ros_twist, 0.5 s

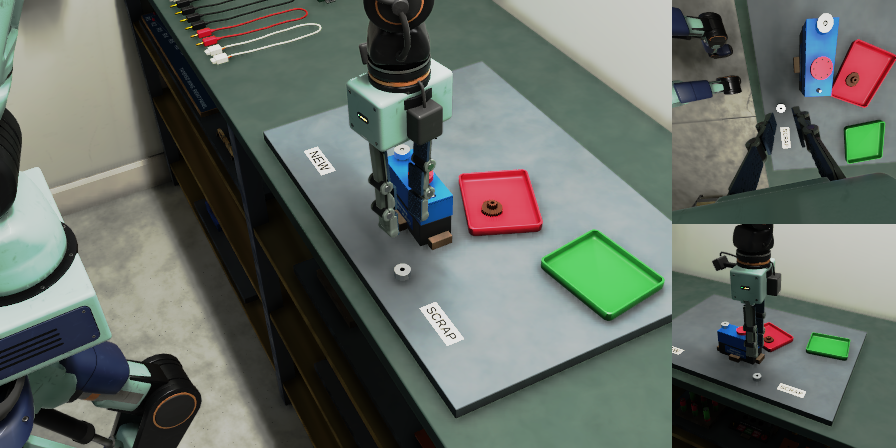R 450 -177 118, 1 0 -100, 99 12 1, 31. Base. Camera 78 -808 761, 31 68 -67, 88 -47 -7

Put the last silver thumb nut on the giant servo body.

twist: {linear: {x: -0.013, y: -0.021, z: -0.101}, angular: {x: 0.00, y: -0.01, z: -0.30}}
gripper: {position: 0.031}
cmd_vel: {linear: {x: 0.000, y: 0.000}, angular: {z: 0.000}}
